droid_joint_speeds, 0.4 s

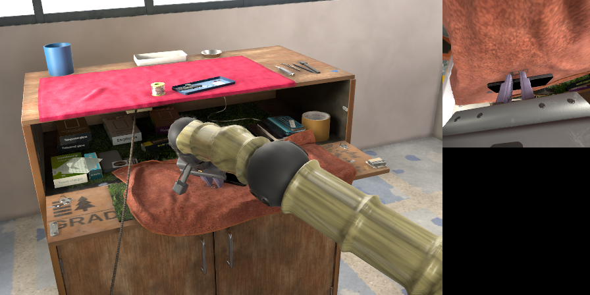R joints -42 68 -42 45 6 55 63, 761 244 18, 50 -36 -79, 58 81 0, 17. Torso joints 472. Camera -237 455 555, 89 -21 -40, -24 -97 -3

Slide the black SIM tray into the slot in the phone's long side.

[0.00, -0.03, 0.01, 0.02, -0.01, -0.01, -0.03, 0.71, 0.000]
